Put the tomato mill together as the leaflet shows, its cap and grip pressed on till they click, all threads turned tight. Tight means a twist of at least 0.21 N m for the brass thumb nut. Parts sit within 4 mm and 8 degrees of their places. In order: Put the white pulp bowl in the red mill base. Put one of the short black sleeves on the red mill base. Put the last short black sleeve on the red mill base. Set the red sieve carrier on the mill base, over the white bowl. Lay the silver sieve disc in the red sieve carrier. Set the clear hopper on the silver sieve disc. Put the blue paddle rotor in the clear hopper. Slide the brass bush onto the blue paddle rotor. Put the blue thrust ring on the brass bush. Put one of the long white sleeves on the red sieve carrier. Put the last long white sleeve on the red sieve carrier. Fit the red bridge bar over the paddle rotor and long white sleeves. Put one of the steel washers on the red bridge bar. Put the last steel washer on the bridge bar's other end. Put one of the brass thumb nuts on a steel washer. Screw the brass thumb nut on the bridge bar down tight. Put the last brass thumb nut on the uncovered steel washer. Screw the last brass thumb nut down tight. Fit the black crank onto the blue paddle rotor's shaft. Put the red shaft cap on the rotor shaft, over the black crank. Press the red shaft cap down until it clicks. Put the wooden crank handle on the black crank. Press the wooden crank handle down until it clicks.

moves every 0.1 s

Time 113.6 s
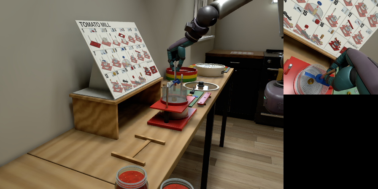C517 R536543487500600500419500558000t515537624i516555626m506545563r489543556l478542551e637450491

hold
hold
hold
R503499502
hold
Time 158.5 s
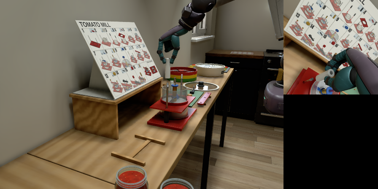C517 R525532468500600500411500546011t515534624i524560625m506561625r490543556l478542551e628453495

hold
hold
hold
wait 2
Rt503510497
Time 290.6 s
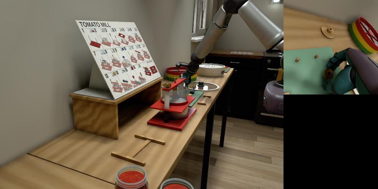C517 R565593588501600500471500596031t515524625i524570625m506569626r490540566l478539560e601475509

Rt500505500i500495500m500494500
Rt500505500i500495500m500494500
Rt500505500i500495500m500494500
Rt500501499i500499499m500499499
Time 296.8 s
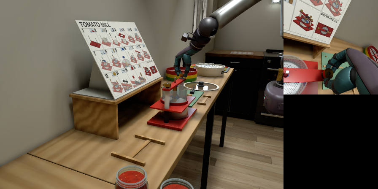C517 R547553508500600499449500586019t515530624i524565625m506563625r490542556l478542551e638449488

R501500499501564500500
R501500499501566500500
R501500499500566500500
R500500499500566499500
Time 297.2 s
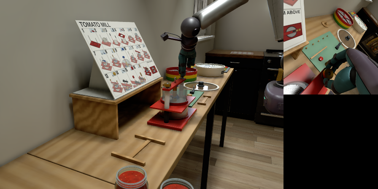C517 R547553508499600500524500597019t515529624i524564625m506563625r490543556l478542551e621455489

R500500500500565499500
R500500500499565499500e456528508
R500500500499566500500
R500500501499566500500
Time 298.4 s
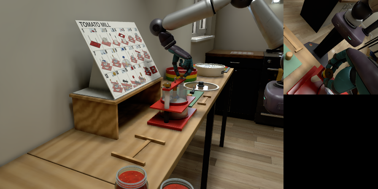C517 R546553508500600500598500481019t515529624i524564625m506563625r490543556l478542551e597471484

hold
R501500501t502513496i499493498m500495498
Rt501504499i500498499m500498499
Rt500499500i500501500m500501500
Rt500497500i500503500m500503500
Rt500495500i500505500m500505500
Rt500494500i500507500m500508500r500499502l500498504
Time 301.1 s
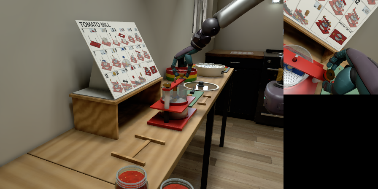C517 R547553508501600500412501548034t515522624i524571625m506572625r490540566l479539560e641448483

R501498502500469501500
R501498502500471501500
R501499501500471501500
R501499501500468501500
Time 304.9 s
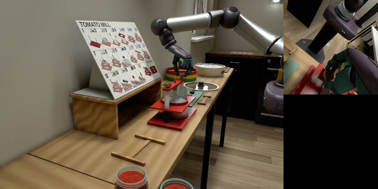C517 R547553509500600500593500464020t515527624i524562625m506563625r490540563l479539557e605491533

R501499499500536500500t501510497i499494498m500493497r500500497l501501497
R501499500500555500500e529493519
R501499500500565500500t500510498i499494498r500500497l500500498
R500499500499568501500t500512497i499493498m500492497r500500497l500500498
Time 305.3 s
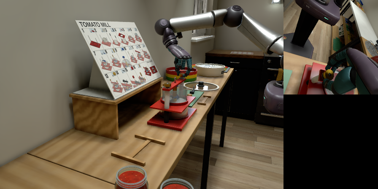C517 R547553508500600501563501423019t515528624i524561625m506563625r491540560l479540554e613488538

R500499500499569501500t501514497l500500498
R500499500499569501500t501516496i498492498m499491497r500501498l500501498
R500499500499569500500
R500499500500569500500r499501499l500501499
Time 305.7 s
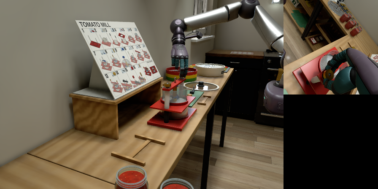C517 R547553508500600500488500401019t515528624i524561625m506563625r491541558l479540552e631477539

R500499500500569501500r499501499l500501499
R500500500500569501500t501513497i499493498m500492497
R500500501500569501500t501510497i499494498m500493497r500501499l500501499
R500500501500564501500i499495498r500501499
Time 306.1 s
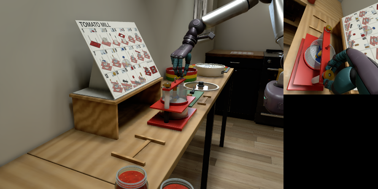C517 R547553508501600500419501441019t515527624i524561625m506563625r490542557l478541551e645461524

R501500502501555501500t501512497r500502499
R501500502501547501500t501514497i499494498
R501500502501541500500t501516496i499492498m500491497
R501499501500536501500
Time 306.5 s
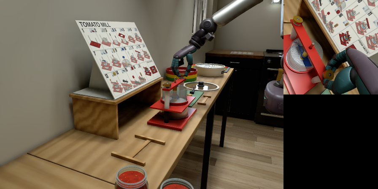C517 R547553508501600500400501498019t515528624i524561625m507563625r490543556l478542551e645450500

R501499501500531501500
R502500501500528500500m499491496
R502500501500527500500t501511497i499495498m499493497
R502500501500529500500t501512497i499494498m499492497
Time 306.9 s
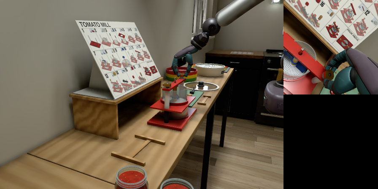C517 R546553508500600500405500532019t514528624i524561625m507563625r490543556l478542551e642448486

R502500501500532500500t502514497
R502500501500535500500t502515495i498492497m499490496e490502484
R502499501501537500500t502515496
R502500502501545500500
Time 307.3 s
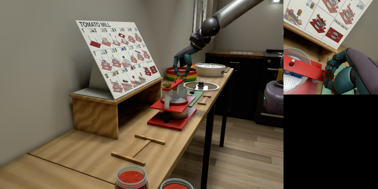C517 R546553508500600499425500566019t515528624i524561625m506563625r490543556l478542551e639448480

R502500502501555500500
R502499502500564500500
R502499501500568500500t501513497i499493498m500492497
R502500500500569500500t500511497i499494498m500494497
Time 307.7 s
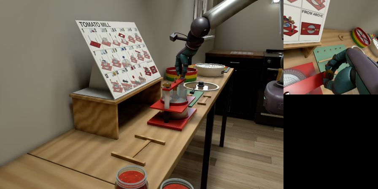C517 R546553509499600500484500599019t515527624i524561625m506562625r490543556l478542551e627452476

R502500500500569499500t501513496m500493497
R502500500500568499500t501515496i499493498m500492497
R502500499500568499500t502516496m500491497
R502499499500568499500
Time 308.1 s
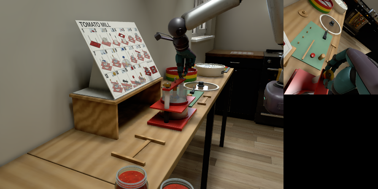C517 R547553509499600500561500579019t514528624i524560625m507563625r490543556l478542551e610460473

R502500499500569500500i498493498
R502500499499569500500
R502500499499568500500
R501500499499554500500
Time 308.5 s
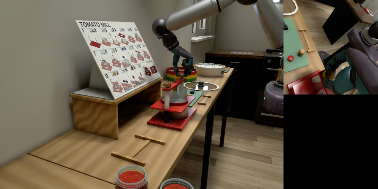C517 R547553509500600501600500510019t515528624i524561625m507563626r490543556l478542551e598470477

R501499499499532500500
hold
hold
R501500500
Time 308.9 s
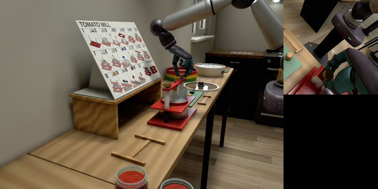C517 R547553509500600500598500481019t516528624i524561626m507563626r490543556l478542551e595472480

hold
R501499500500500500500
hold
hold
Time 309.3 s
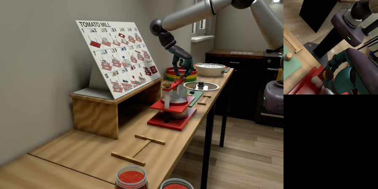C517 R547553509501600500598499480019t516528624i524561626m507563626r490543556l478542551e595472480

hold
Rt500512497i499493498m499492497
Rt500505499i500497499m500497499
Rt500499500i500501500m500501500
Rt500497500i500503500m500503500
Rt500495500i499505500m500505500
Rt500493500i499510500m500508500r500499502l500499501
Rt500497500m500506499r500498506l501498505
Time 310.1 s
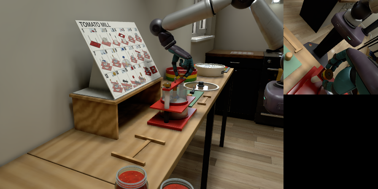C517 R547553508501600500598499481031t516523624i524568626m507569626r490543556l478542551e595472480

Ri500504499m500503499r500498504l500498504
R502500501500497500500t499501500r500497504l501498504
R502500501500479501500i500499500r500498504l500499504
R501500500500457501500m500499500
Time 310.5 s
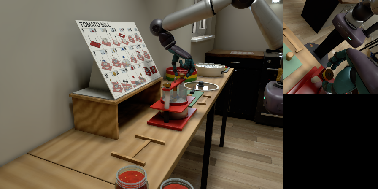C517 R547553509501600500599500487035t515522624i524572625m507572625r490539562l479539557e596472479

R501499500500440501500l500501503
R501499500500433500500r500500502l501500502
R501499501501431500500r500501501
R501499501501431499500r500501501
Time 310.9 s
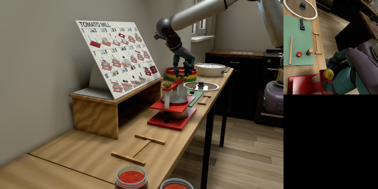C517 R547553509499600500583501556034t515522624i524572625m507571625r490539565l479539560e604464473

R501499500501430500500r500501501
R501499500500430500500
R501499500500430500500
R501499499500431500500
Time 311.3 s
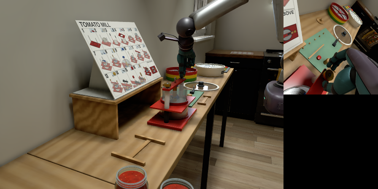C517 R547553509500600499515501599034t515522624i524572626m507571625r490540566l479539560e620455472

R501499499501431500500
R501499499500432501500
R502499499500440501500
R502499499500451501500
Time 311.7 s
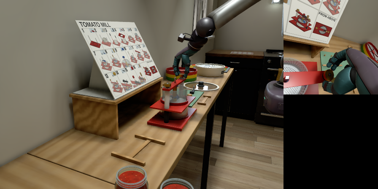C517 R546553509501600500441501581034t515522624i524572626m507571625r490540566l479539560e636449477

R502499500500459501500
R501499500500463501500
R501499501500466501500
R501499502500469501500
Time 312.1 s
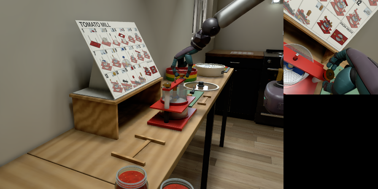C517 R547553508501600500411501545034t515522624i524572625m507571625r490540566l479539560e641448482

R501499502500470501500
R501499501500470501500
R501499501500469500500
R501499500500465500500e508509549
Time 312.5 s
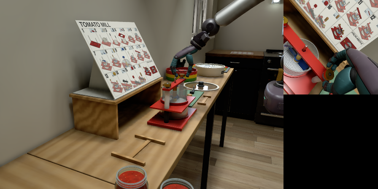C517 R547554508501600500401501512034t515522624i524572626m507571625r490540566l479539560e643449492

R501498500500462501500
R501498500499458501500
R501497500499450501500
R501498500499441501500
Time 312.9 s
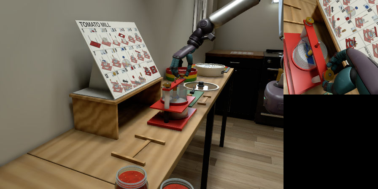C517 R547553508501600500407501464034t515522624i524572626m507571625r490540566l479539560e645454512

R501499501499435501500
R502500502499432500500
R502500501500431500500
R502501500500431500500
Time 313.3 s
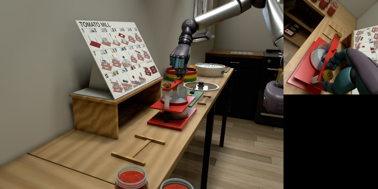C517 R547553508500600500459500409034t515522624i524571626m507571625r490540566l479539560e637470534

R502501500501431500500
R502501500501431499500
R501501500501431499500
R501501499501431499500
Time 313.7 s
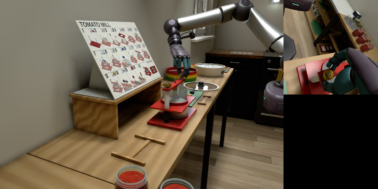C517 R547553509499600500538500408034t515522624i524571626m507571625r490540566l479539560e619483538

R501500499501431499500
R501500499502435499500
R501499499502453499500
hold
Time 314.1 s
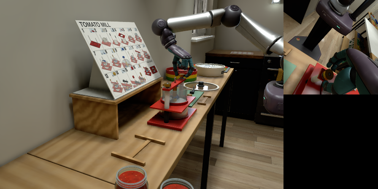C517 R547553508499600499591500458034t515522624i524571626m507571625r490540566l479539560e606489533

hold
hold
hold
Rt500505500i500495500m500495500
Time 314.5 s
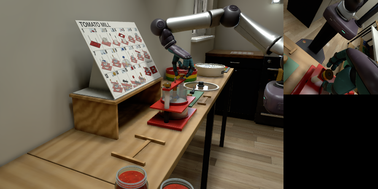C517 R547553508500600500594500465034t515522624i524571626m507571625r490540566l479539560e605489531

hold
Rt500505500i500494500m500495500
Rt500504500i500494500m500495500
Rt500504500i500494500m500495500
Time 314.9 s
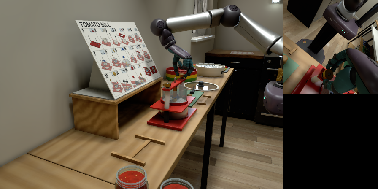C517 R547553508500600500594500465023t515527624i524565626m507565625r490540566l479539560e605489531

Rt500501500i500499500m499500500
Rt501507498i499497498m499498498r500500499l500500499
Rt501514496i499494497m499495497r500500497l500500497
R501500500500503500500t502517495i499491497m500492497l501500497
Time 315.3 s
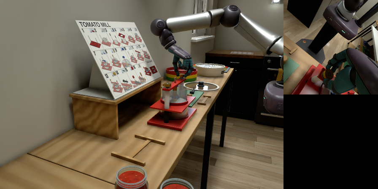C517 R547553508500600500593500465020t515529624i524564625m506564625r490540564l479539558e605489531

R502499500500522500500r500500497
R502499500500544500500r500500497l501501497
R502499500500561500500t501516495
R501499500499567500500r500500497l500500498
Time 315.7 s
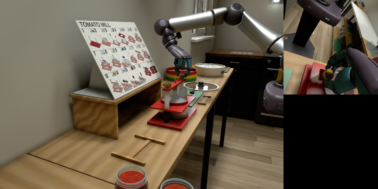C517 R547553508500600501565501424019t514529624i524563625m506564625r490540561l479540555e610487535

R501499500499569501500t502516495r500500497l500500498
R501499499499569501500
R501499499500569501500r500501497l500501498
R500499499500569500500
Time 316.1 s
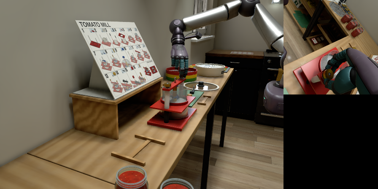C517 R547553508500600501490501400019t514529624i524563625m506564625r491541558l479540552e627477537

R500499499500570501500
R500499500500570501500t504516495r499501499l500501499
R501500500500569501500
R501500500500567501500
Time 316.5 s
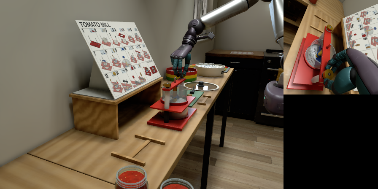C517 R547553508501600500421501439019t514529624i524563625m506563625r490542556l478541551e642461524

R501500500500560501500t503517495r500502499l500501499
R501500500501551501500
R501500500501544501500
R501500500501538501500
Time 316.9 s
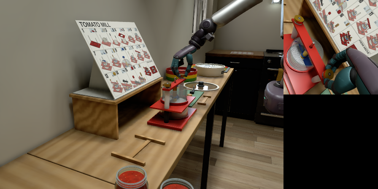C517 R547553508501600500400501496019t514529624i524563625m506563624r490543556l478542551e644451502

R501499500500533501500
R501499500500530500500
R501500500500528500500
R501499500501527500500
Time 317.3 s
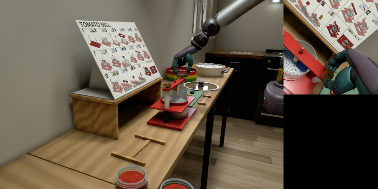C517 R547553508500600499405501531019t514529624i524563625m506563625r490543556l478542551e642448487

R501500500501529500500
R501500500501532500500
R500500500501535500500
R500499501501537500500
